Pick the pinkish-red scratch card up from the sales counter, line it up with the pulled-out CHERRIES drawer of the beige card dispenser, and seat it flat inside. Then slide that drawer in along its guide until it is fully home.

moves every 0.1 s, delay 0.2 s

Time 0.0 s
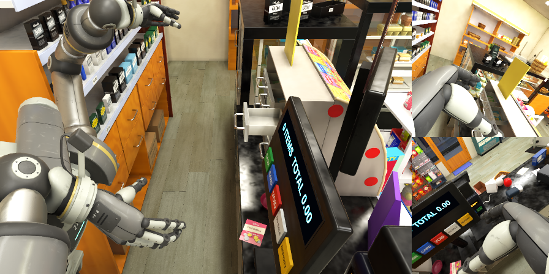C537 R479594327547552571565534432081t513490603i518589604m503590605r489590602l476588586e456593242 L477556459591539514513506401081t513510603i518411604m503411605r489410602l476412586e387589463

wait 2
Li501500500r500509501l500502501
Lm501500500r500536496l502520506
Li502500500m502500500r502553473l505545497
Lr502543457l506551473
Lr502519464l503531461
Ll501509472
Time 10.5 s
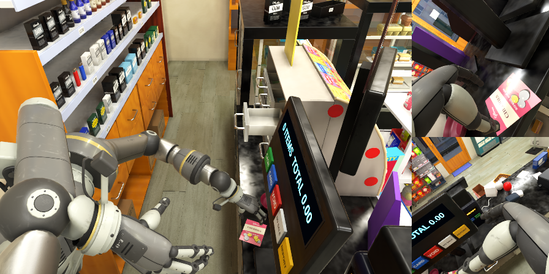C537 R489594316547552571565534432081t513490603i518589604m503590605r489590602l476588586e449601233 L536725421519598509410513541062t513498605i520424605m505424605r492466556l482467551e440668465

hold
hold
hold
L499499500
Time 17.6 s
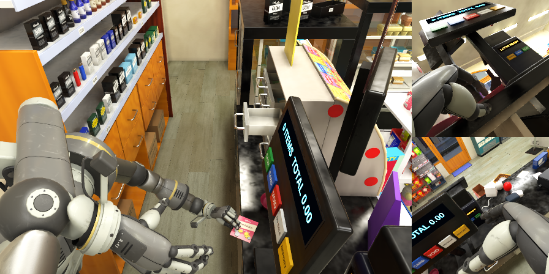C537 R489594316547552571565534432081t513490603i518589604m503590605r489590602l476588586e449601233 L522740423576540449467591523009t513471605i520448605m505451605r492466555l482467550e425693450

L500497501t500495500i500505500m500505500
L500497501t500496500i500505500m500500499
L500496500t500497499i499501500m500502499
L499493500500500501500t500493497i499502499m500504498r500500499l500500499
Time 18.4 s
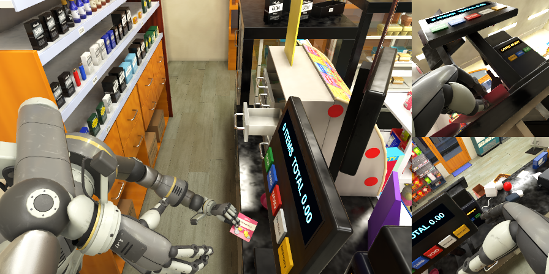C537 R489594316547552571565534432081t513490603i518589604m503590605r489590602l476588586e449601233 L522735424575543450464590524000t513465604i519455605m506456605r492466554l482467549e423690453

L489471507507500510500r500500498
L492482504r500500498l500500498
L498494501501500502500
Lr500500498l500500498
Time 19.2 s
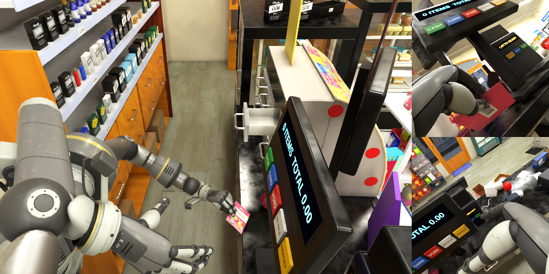C537 R489594316547552571565534432081t513490603i518589604m503590605r489590602l476588586e449601233 L518723427568557455452582532000t513464604i520455605m505456605r492467549l482467545e415674467

L495467514503482499500
L495466515503482499500
L496466516503482499500r499499499l500499499
L497466516503482499500
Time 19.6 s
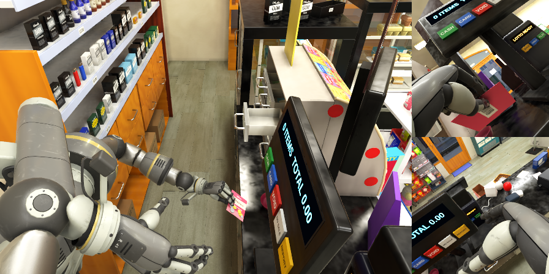C537 R489593316547552571565534432081t513490603i518589604m503590605r489590602l476588586e449601233 L517712432577558472447582524000t513464604i520455605m505456605r492466548l482466544e405674467

L496466515503482499500
L496466515503482499500
L496466516503482499500
L497466516502482499500i499506498r500499499e506539448
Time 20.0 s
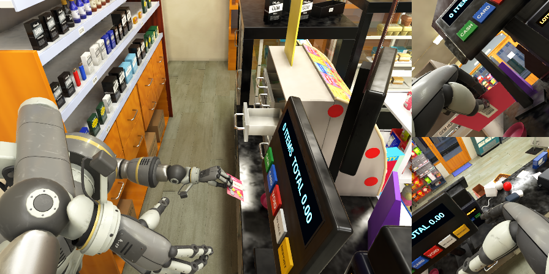C537 R489594316547552571565534432081t513490603i518589604m503590605r489590602l476588586e449601233 L515697439582558496443581513000t513464604i520455605m505456605r491465547l482465543e390686454

L497466516502483500500e516531457
L497465516501485501500e523522469
L498463518500487503500e527512487
L498460520499490505500e530502507
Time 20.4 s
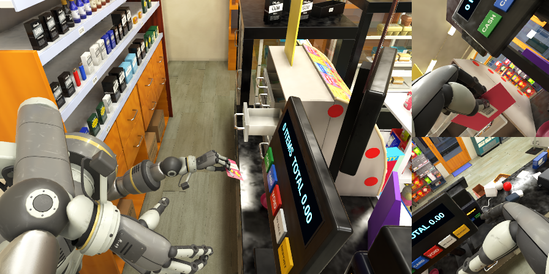C537 R489594316547552571565534432081t513490603i518589604m503590605r489590602l476588586e449601233 L513682447580557519442581501000t513464604i520455605m505456605r491464547l482465543e391703433

L498457522497494507500e530491527
L499456523495497509500e530479542
L500454525494499510500e530468551
L500453525493501511500e529459552
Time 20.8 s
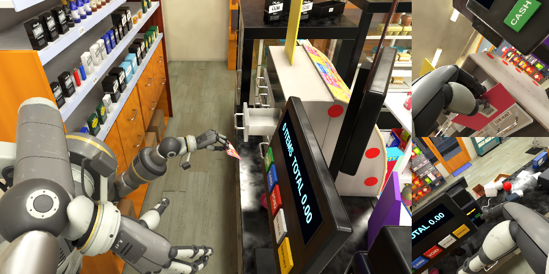C537 R489594316547552571565534432081t513490603i518589604m503590605r489590602l476588586e449601233 L512664456572564526436576490000t513464604i520455605m505456605r491464547l482465543e403704435

L501454525493502511500
L502457525494503510500
L506464525495505508500
L511471525496507506500
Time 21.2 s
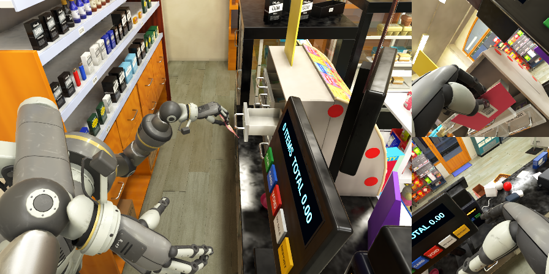C537 R489593316547552571565534432081t513490603i518589604m503590605r489590602l476588586e449601233 L512644467561577518424564485000t513464604i520455605m505456605r491464547l482465543e416687457

L517481525496510503500
L521489524497513500500
L526497524498515497500
L529502524498517495500
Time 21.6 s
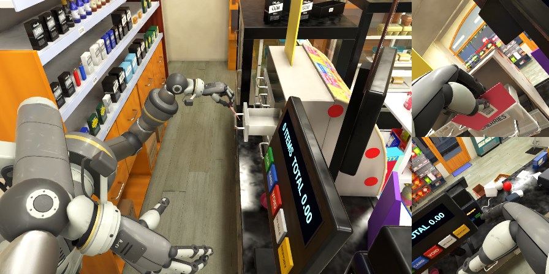C537 R489594316547552571565534432081t513490603i518589604m503590605r489590602l476588586e449601233 L517633478556582505418557491000t513464604i520455605m505456605r491464547l482465543e422670468

L530504525498517495500
L528504524499516495500
L517502515499510497500
L506501505
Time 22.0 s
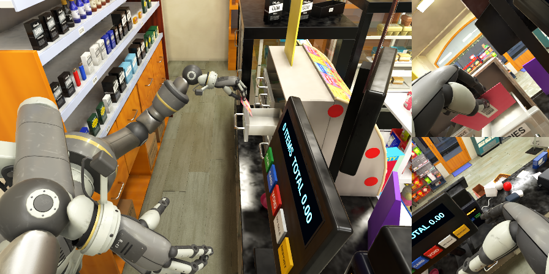C537 R489594316547552571565534432081t513490603i518589604m503590605r489590602l476588586e449601233 L530634488561579488422562509000t513464604i520455605m505456605r491464547l482465543e428662471

hold
hold
L515510499500499501500
L531519498500498502500t500490497
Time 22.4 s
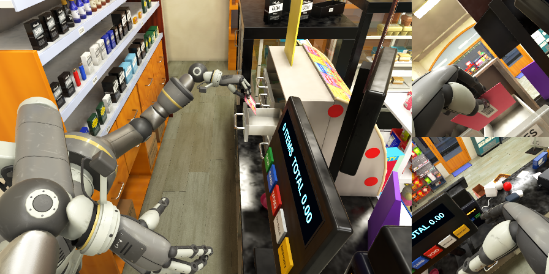C537 R489593316547552571565534432081t513490603i518589604m503590605r489590602l476588586e449601233 L533634490561578484424563514000t513464604i520455605m505456605r491464547l482465543e432658472

L537521498500498503500
L536521498500499504500
L532520498500499503500
L527520498500499503500
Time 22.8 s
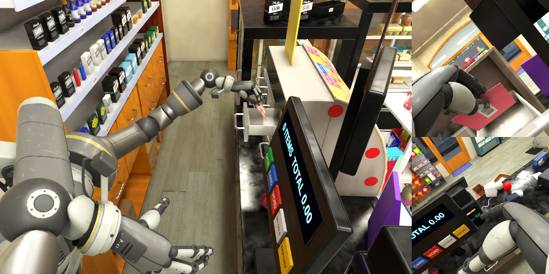C537 R489594316547552571565534432081t513490603i518589604m503590605r489590602l476588586e449601233 L545642490558580485421560512000t513464604i520455605m505456605r491464547l482465543e438656470

L521519498500499503500
L514516499500499503500
L507509500500500502500
L502503500
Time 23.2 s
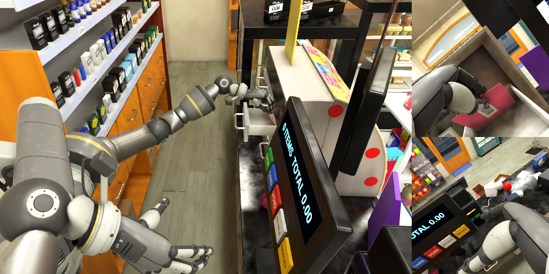C537 R489594316547552571565534432081t513490603i518589604m503590605r489590602l476588586e449601233 L556650489554583485418556511000t513464605i520455605m505456605r491464547l482465543e449656466

hold
hold
hold
hold
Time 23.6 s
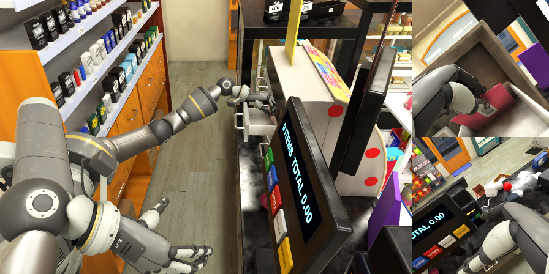C537 R489594316547552571565534432081t513490603i518589604m503590605r489590602l476588586e449601233 L557652489553583485417555511000t513464605i520455605m505456605r491464547l482465543e451655465

hold
L500500501
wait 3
L496502500501499504500t501495498i499503499m500502499
L493504500502499508500t501500500i500501500m500501500
